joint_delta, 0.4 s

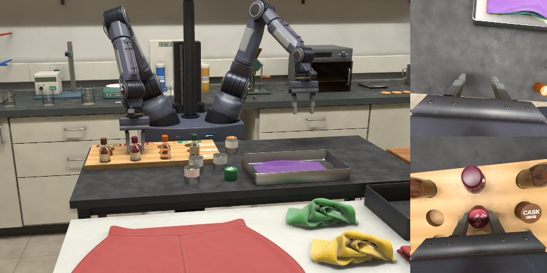R joints 2 22 -7 123 -36 29 22, 396 -259 45, 14 -1 -99, -1 -100 0, 42. L joints -22 3 -55 111 -11 49 -29, 355 422 156, 17 0 -99, -1 -100 0, 59. Torso joints 534. Base. Camera 2005 -223 550, -95 14 -28, 15 99 -1

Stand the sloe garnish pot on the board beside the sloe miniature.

R500504498501497495501522 B500500500
